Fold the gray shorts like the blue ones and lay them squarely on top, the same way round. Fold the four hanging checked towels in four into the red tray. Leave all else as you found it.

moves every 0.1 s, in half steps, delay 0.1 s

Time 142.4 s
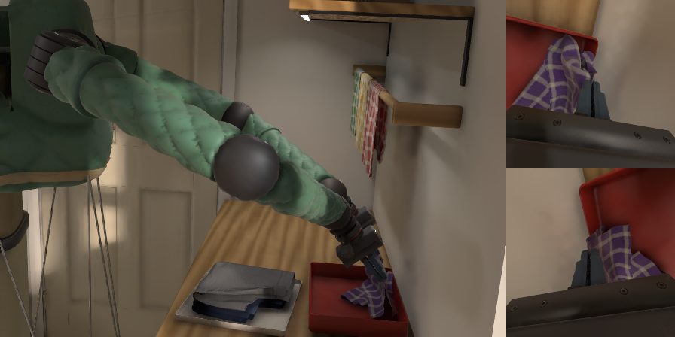C514 R582662605563577494423563507002e489567508 L587662647563578494577437493002e481584751

R462526505499500510500 L462526505501500510500
R462530505501500512500 L462528505501500512500e499510492
R462530505501500512500 L460530503501500512500e499510492
R460530503501500512500 L460530503501500512500e497512492
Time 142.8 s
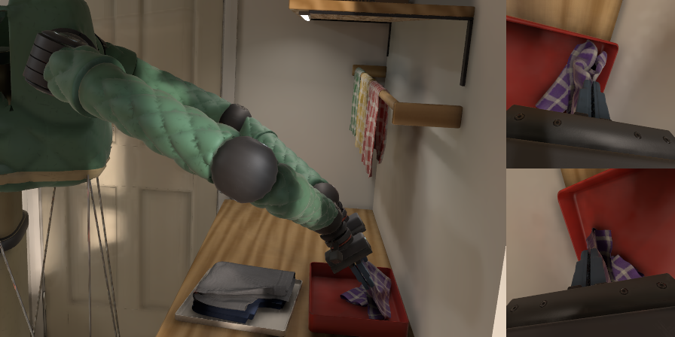C514 R575668605558582494419558507002e488568508 L579668648557582495581442492002e480586752

R460528505501500512500 L460530505501500510500e495516492
R460528505501500512500 L460530505501500510500
R460530505501500510500 L460530505501500510500
R460530503501500510500 L462528503501500510500
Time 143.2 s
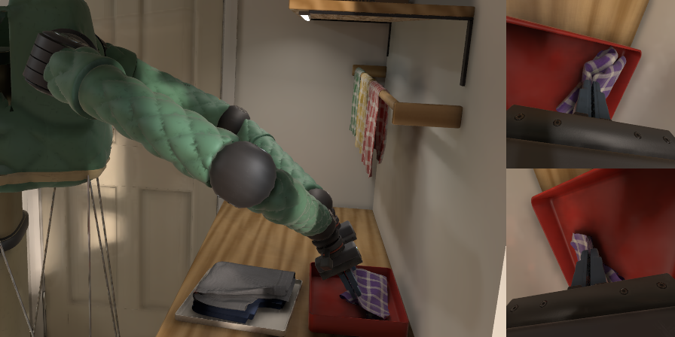C514 R567675606550586495414551508002e488570508 L571675649551586495586449492002e478588754

R462530503501500510500 L462528503501500510500
R466526503501500510500 L464526503501500510500
R468522503501500510500 L468522505501500510500
R474516504 L476516504501500508500
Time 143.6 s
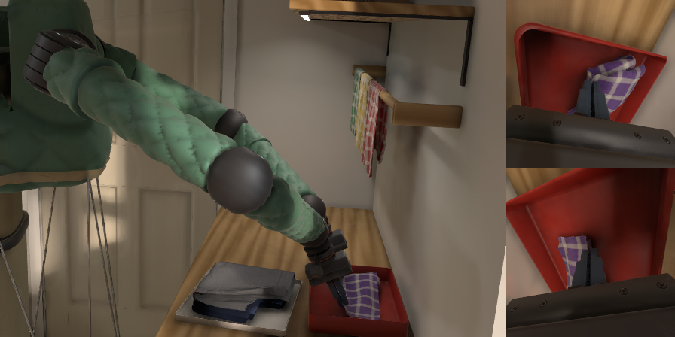C514 R560682607544590496411544508002e487573508 L564682649545589496589455492002e477591754

R480512504500500504500 L480512504
R486504503e509502513 L486506503500500502500
R492500501500500502500 L490502503500500502500
hold
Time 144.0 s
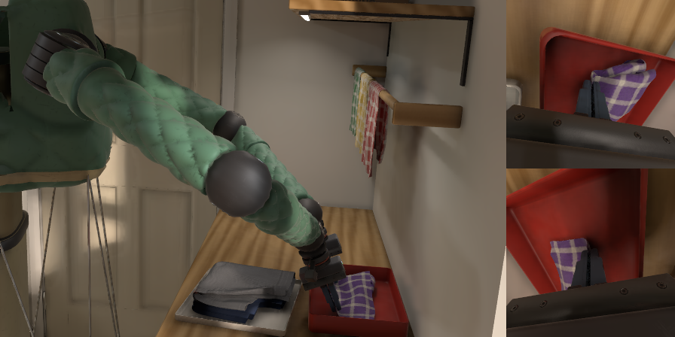C514 R556685607541591496409541508002e486574508 L560685650541591496591459491002e476593755

hold
hold
R498490502500500502500 L500490502500500502500
R500480502500500504500 L500480502500500504500
R502468502501500506500 L502468500500500504500
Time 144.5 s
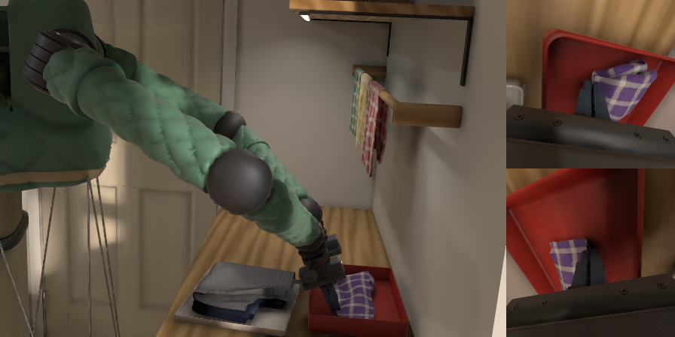C514 R555684607540592496409540508002e487573508 L560685650540591496591460491002e476593755

R500458500501500506500 L502458500501500506500e515478489
R500448500501500506500 L500448500501500508500e515472493
R498444502501500508500 L498444500501500508500e516472495
R498442502499500508500 L498442502501500508500
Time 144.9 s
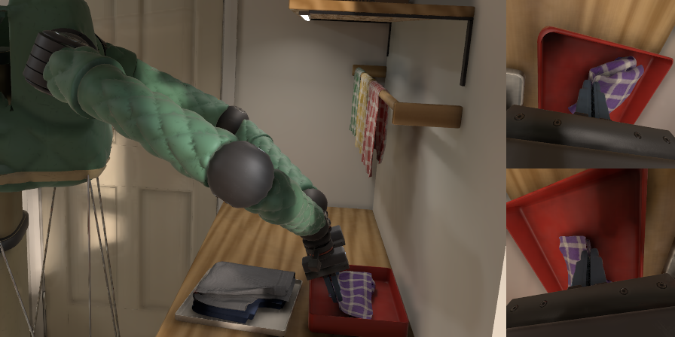C514 R556677607536593497407537509002e487569506 L560677650536593497593463491002e478587755

R498440502499500508500 L496440502501500508500
R494436503501500508500 L496434502501500508500
R494432503501500508500 L492434503501500510500
R488428503501500510500e508466499 L488426503501500510500
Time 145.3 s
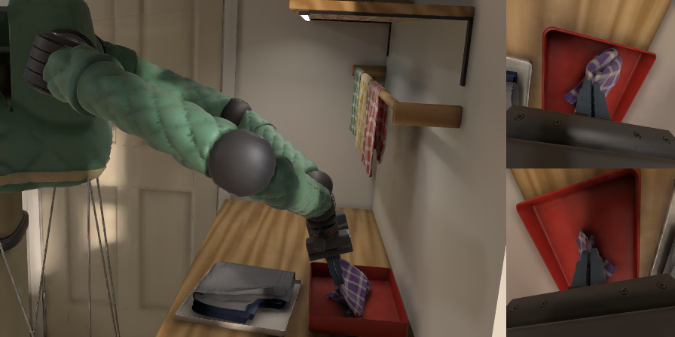C514 R556665607531595497405531509002e487563504 L560665650531595497595469491002e480581757

R484422505501500510500 L484422503501500508500
R481420508501500510500 L480420506501500508500e510462505
R477418508501500510500 L479418510501500510500e510462505
R477416510501500508500 L475418510501500510500e507464509
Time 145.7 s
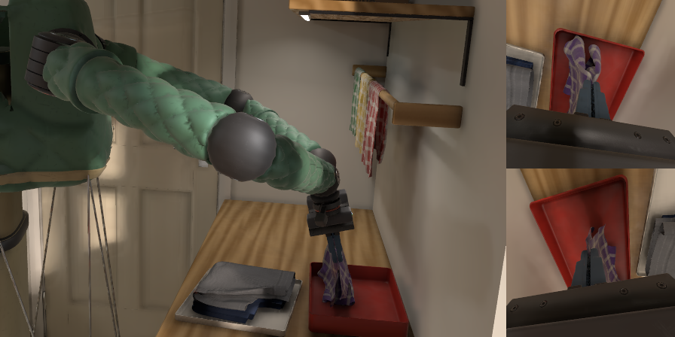C514 R553649608524597498403525509002e487556501 L558650650525597498596475491002e482573760

R475420512501500508500 L473420510501500510500e505466510
R473422514499500508500 L473422512501500508500
R471422517499500510500 L473420516501500508500
R472422525501500508500 L472424527501500508500
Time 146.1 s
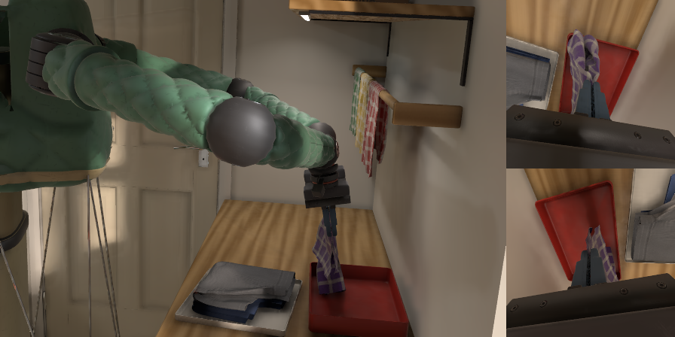C514 R549633610519598498402519509002e486549499 L553633652519598498598481491002e482564764

R471420535501500508500 L473418536501500508500
R470418549501500506500e529472532 L468420549501500508500
R465418561501500508500 L467418561501500508500e482462546
R464422571501500508500 L464422567501500508500e476460552
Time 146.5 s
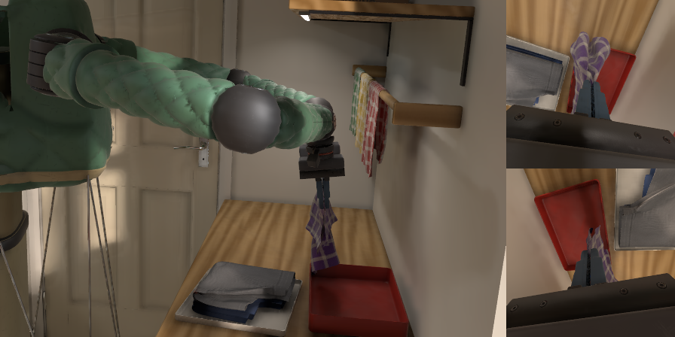C514 R543617617514599499401514509002e489543502 L547617659514599499599486491002e480557772

R464430573501500506500 L464430571501500506500
R462444576501500506500 L462444576501500506500
R462458574501500506500 L462460574501500508500
R462474572501500506500 L462474572
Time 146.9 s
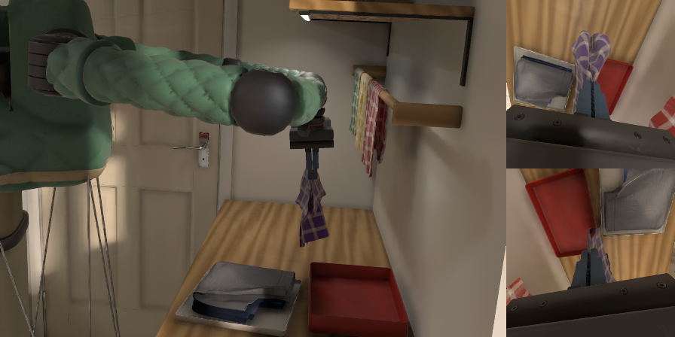C514 R536603632509600499401509509002e496538511 L540603674510600499599490491002e473549785

R462486570500500504500e538502563 L462484570500500504500
R460492570500500504500e538500565 L462492570500500504500
R458490574 L458492574500500504500e454498550
R458492576500500504500e536510573 L456494576500500504500e450496550
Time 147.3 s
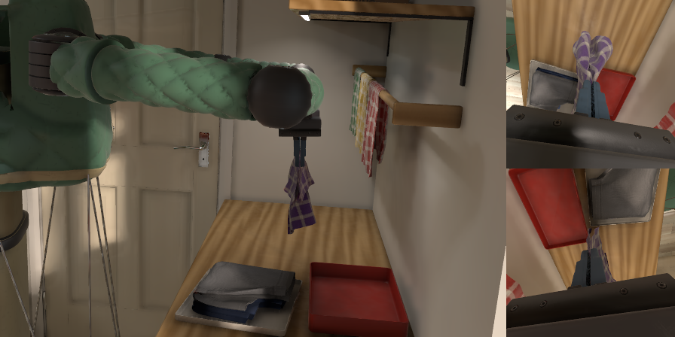C514 R528599647506600500401506509002e503537523 L533599689506600499599494491002e463548798

R459488578e535510575 L459488578e446490551
R454500576500500504500e533516577 L454498576500500504500e444500551
R455494580 L457492578500500504500
R455494580500500502500 L455494580
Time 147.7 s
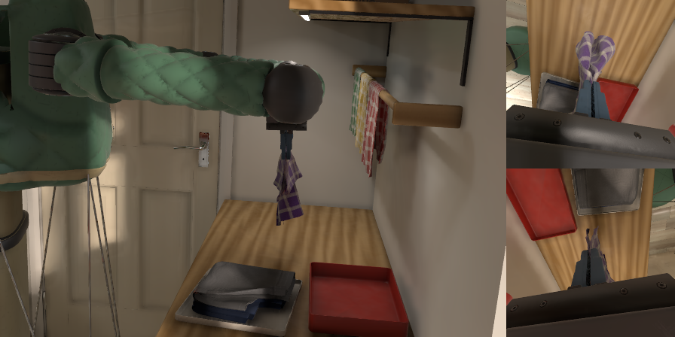C514 R520598663504600499400504509002e510537537 L524598705504600499599496490002e450546810

R453494582500500502500 L453494584502500504500
R451494585500500504500 L451496587
R451496585e522510594 L453496582500500504500e428496544
R455496580502500502500e518506589 L455496578e429492540
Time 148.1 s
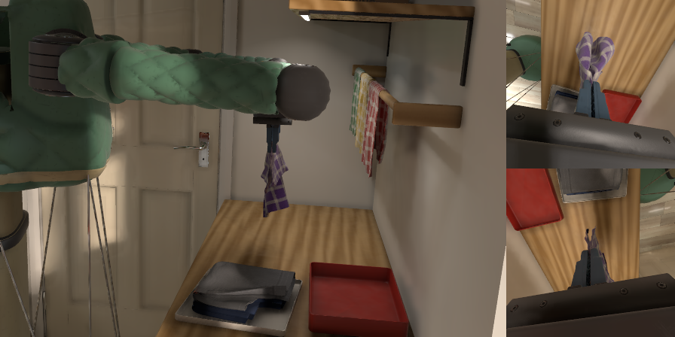C514 R511597681502600499400502509002e516538555 L515598723502600500600498490002e434545822

R456496574502500502500e513506585 L456494574500500504500
R465496557 L465496557
R475496540502500502500 L475496540
R487498517 L487498517
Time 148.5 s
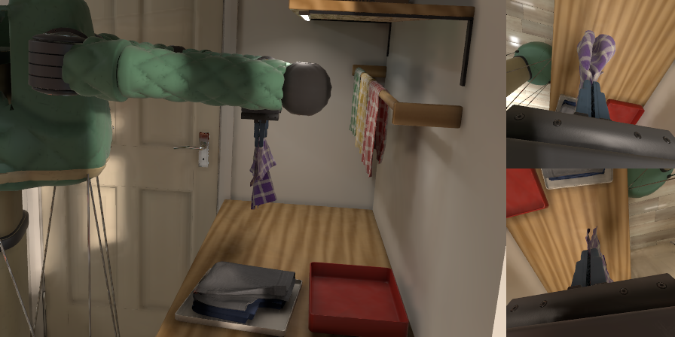C514 R502597697500600499400500509002e519538572 L506597739500600499600500490002e419543830

hold
hold
hold
hold
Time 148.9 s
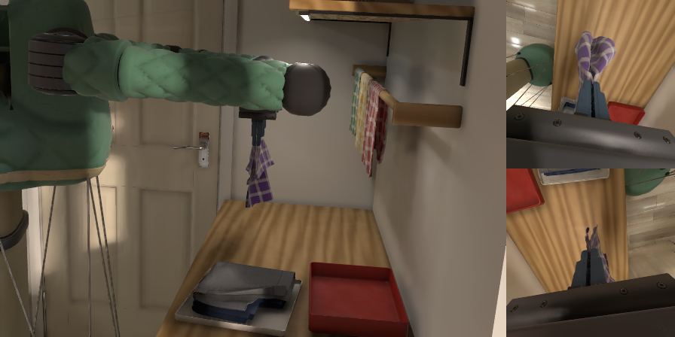C514 R501597699500600500400500509002e519539574 L505598742500600500600500490002e416543832

L496496500
R496496498 L496496498
hold
L497496494
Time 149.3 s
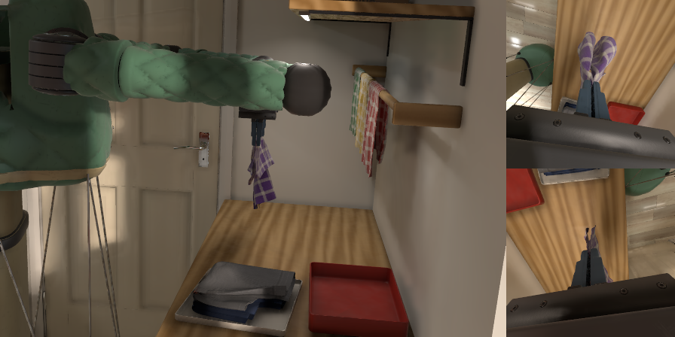C514 R501597700500600500400500509002e519539575 L505598742500600499600500490002e415542832

R497498494
hold
hold
hold
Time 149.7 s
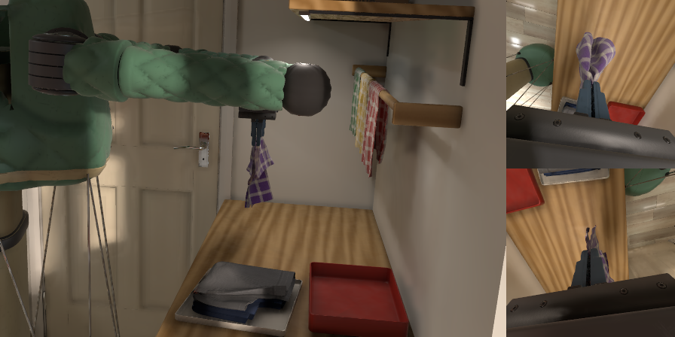C514 R501597699500600500400500509002e519539574 L505598742500600500600500490002e416543832

hold
R498496498
hold
hold
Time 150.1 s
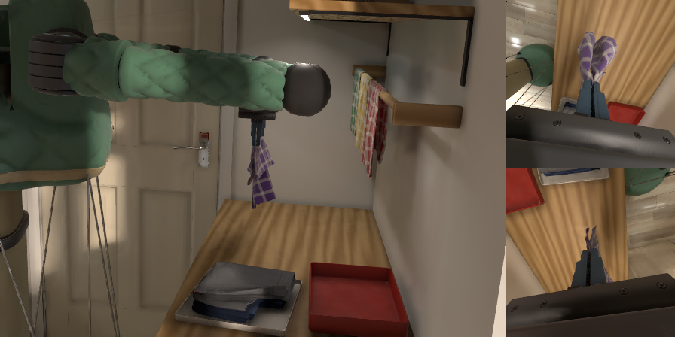C514 R500597699500600500400500509002e519539574 L505598742500600499600500490002e416542832

hold
hold
hold
hold
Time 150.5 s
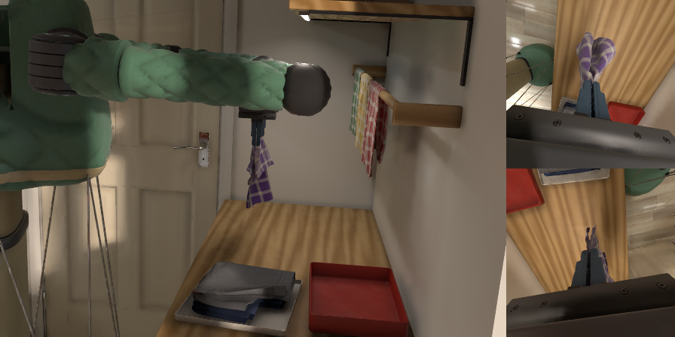C514 R501597699500600500400500509002e519539574 L505598742500600500600500490002e416543832

hold
hold
hold
hold
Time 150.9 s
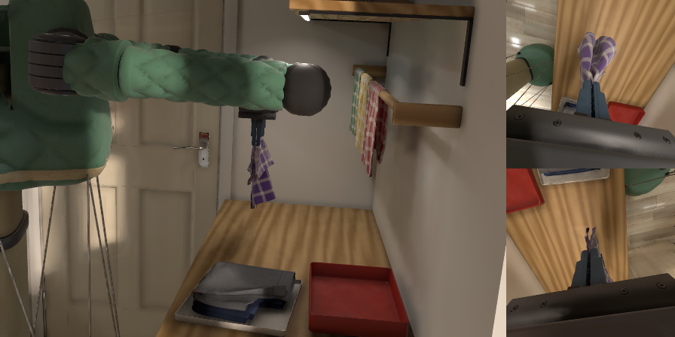C514 R501597699500600500400500509002e519539574 L505598742500600499600500490002e416542832

hold
hold
hold
hold
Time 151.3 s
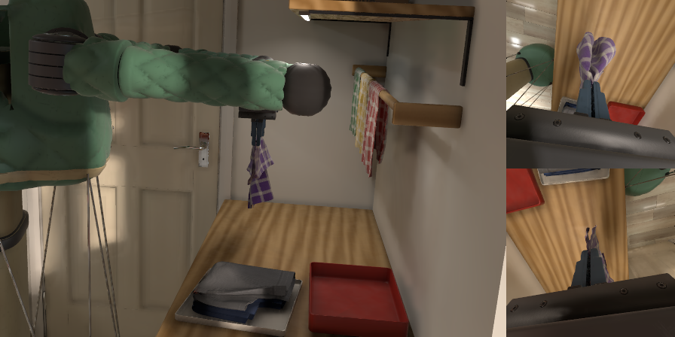C514 R501597699500600500400500509002e519539574 L505598742500600499600500490002e416542832

hold
hold
hold
hold
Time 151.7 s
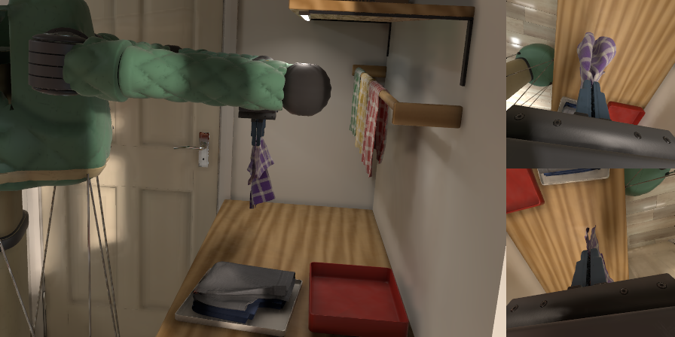C514 R501597699500600500400500509002e519539574 L505598742500600499600500490002e416542832

hold
hold
hold
hold
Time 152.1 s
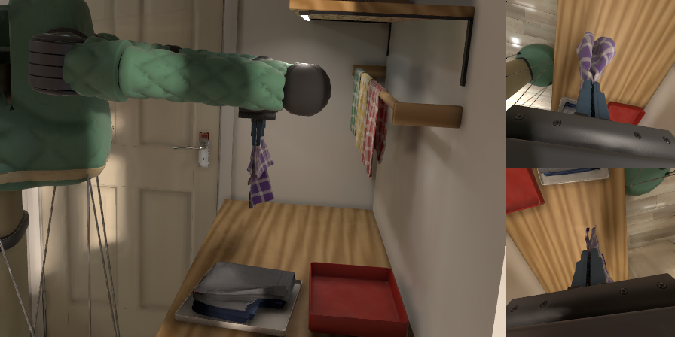C514 R501597699500600500400500509002e519539574 L505598742500600499600500490002e416542832

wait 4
R493510507 L492508505
R487526515 L487524515
R480546526 L480544528
R477558534 L477558532
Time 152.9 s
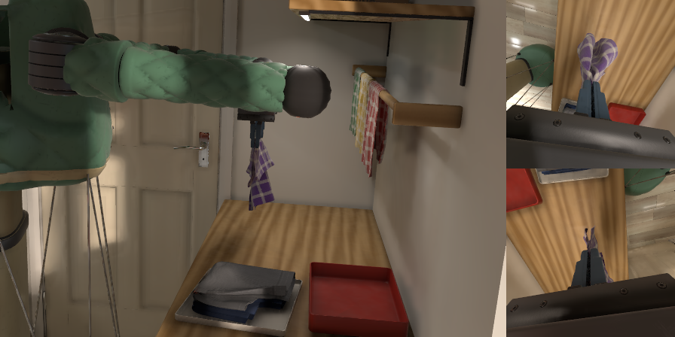C514 R499600701500600500400500509002e519541577 L504600744500600500600500490002e413543833

R471568535500500500500 L473568534
R471570531e498540544 L473570530
R474568522 L474568522e480518504
R477566516 L475566514
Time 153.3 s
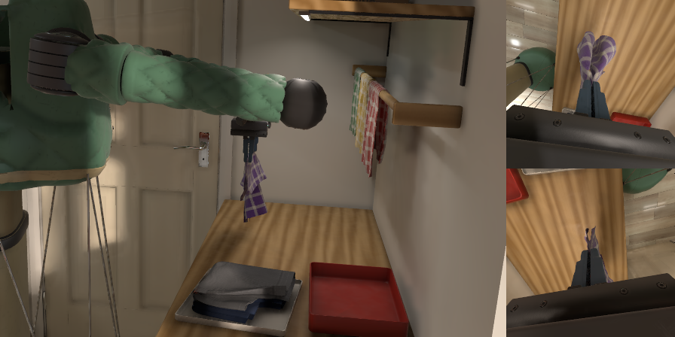C514 R494614709500600500400500509002e519549585 L499614751500600499600500490002e405548835

R479564508 L477562508
R480560500 L478560500
R479558490 L479558490
R478558480 L480556480
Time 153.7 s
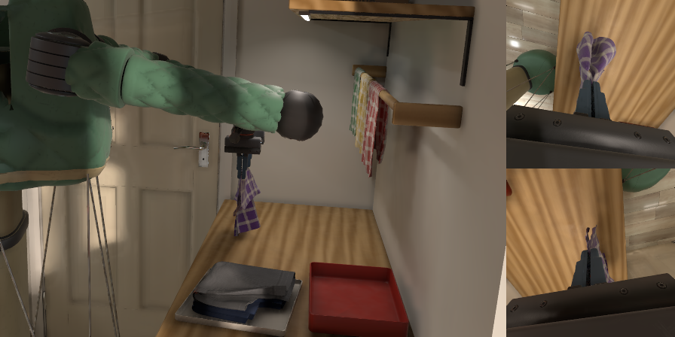C514 R490628711500600500400500509002e518557589 L494628754500600499600500490002e401551836

R479552472 L479552472
R479552466 L479552466
R483548465 L483548463e525524488
R483548465 L485546463e529524485
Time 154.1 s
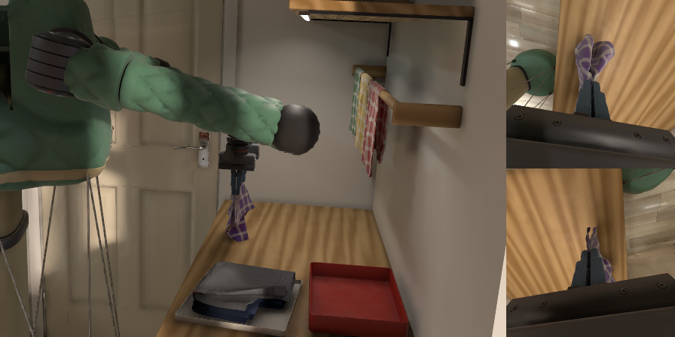C514 R486640706500600500400500509002e517564586 L490641749500600500600500490002e402557835

R487544469 L487544469e527524486
R492544475 L490542477
R498542482 L498540482
R509538487e496516498 L509538487
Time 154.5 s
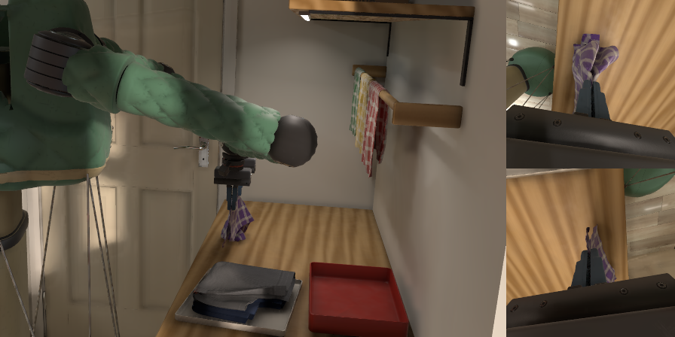C514 R484651700500600500400500509002e515570581 L488651743500600500600500490002e406561833

R519534490 L519536490
R529532489 L527532492
R531532489 L533530491
R531532491 L533532491
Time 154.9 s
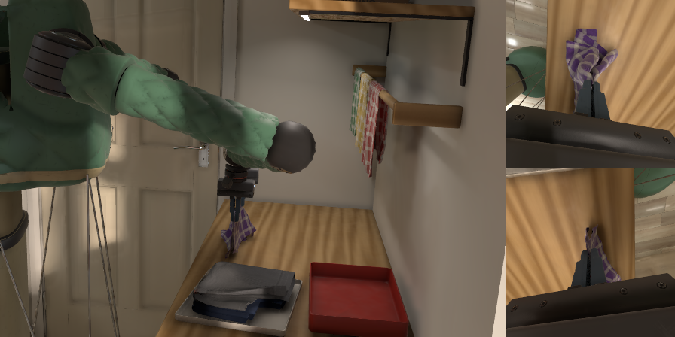C514 R488659698500600500400500509002e514573579 L492659741500600499600500490002e411566830

R532534493 L533534491
R536534493 L534534493
R536534495 L536532493
R538534495 L538532495
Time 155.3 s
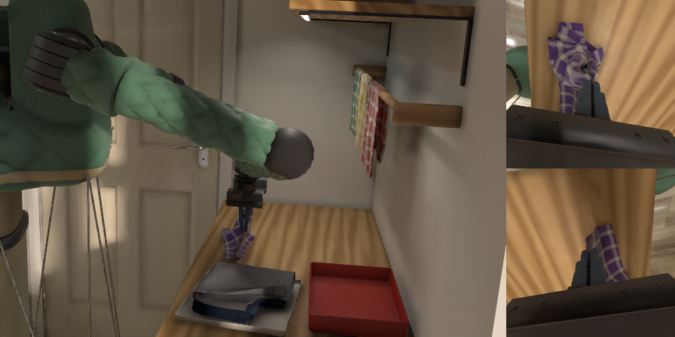C514 R495667697500600500400500509002e513576577 L499667739500600499600500490002e417570826

R538532493 L538532493e540518474
R538530493 L538530495
R538528493e497508510 L538528493
R536528495 L536528495
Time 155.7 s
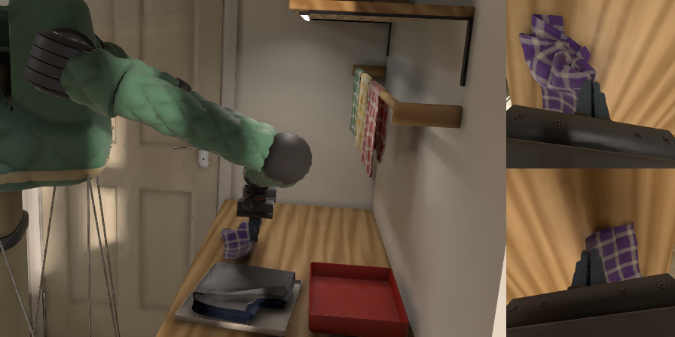C514 R503674696499600500400499509002e512579576 L508674738500600499600500490002e424574822

R534526495 L534526493
R532524495 L532524495
R532520495 L532520495
R530520495 L530518495
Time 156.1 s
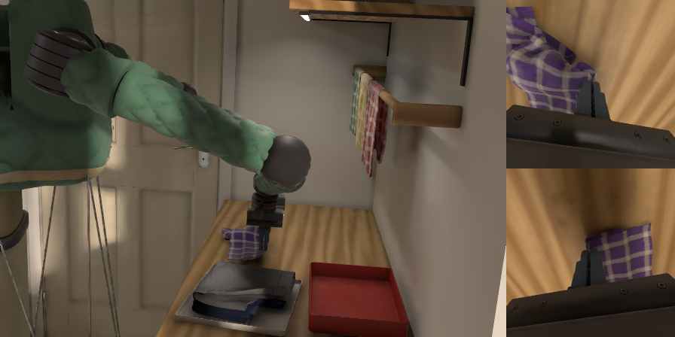C514 R511680695500600500400500509002e511580577 L515681738500600499600500490002e429577817

R526518494 L526516496
R524512496 L524512496
R518508496 L518508496
R512504497 L512504495
